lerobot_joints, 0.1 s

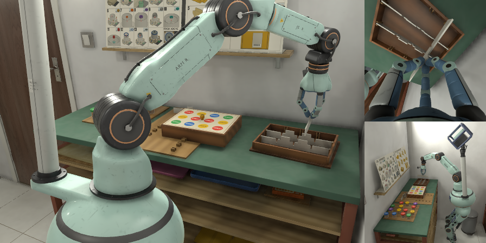R joints 38 43 62 9 67 50, 504 -384 143, 6 3 -100, -3 -100 -3, 0, tips 0 -10 147, 6 5 146, -6 4 146. Torso joints 280. Base. Camera -569 -458 535, 82 44 -37, 45 -89 -5
{"j1.pos": 38.5, "j2.pos": 43.1, "j3.pos": 61.9, "j4.pos": 8.9, "j5.pos": 67.5, "j6.pos": 50.3, "grip.pos": 0, "thumb_x.pos": 0.0, "thumb_y.pos": -9.5, "thumb_z.pos": 146.6, "index_x.pos": 5.9, "index_y.pos": 4.7, "index_z.pos": 145.7, "middle_x.pos": -5.6, "middle_y.pos": 4.3, "middle_z.pos": 145.9, "t1.pos": 279.7, "forward.pos": 0.0, "left.pos": 0.0, "turn_left.pos": 0.0}

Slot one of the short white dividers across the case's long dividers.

{"j1.pos": 38.9, "j2.pos": 47.0, "j3.pos": 59.0, "j4.pos": 8.7, "j5.pos": 65.7, "j6.pos": 51.7, "grip.pos": 0, "thumb_x.pos": 0.0, "thumb_y.pos": 2.4, "thumb_z.pos": 140.7, "index_x.pos": -5.6, "index_y.pos": -2.9, "index_z.pos": 137.8, "middle_x.pos": 6.4, "middle_y.pos": -3.9, "middle_z.pos": 137.8, "t1.pos": 279.7, "forward.pos": -0.1, "left.pos": 0.1, "turn_left.pos": 0.0}
